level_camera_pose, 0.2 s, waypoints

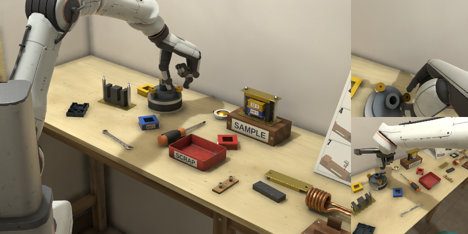R 14 711 1717, -1 100 2, 89 0 45, 18, tips 21 39 177, 22 94 179, 9 61 104, -14 57 94, -30 56 85. Base. Camera 799, 0 43 90, 100 -1 0
R503678679499600502589500545018t500500500i500500500m500500500r500500500l500500500 B500500500

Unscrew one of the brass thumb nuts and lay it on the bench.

R503678679500600501594500533017i500499499m499500501
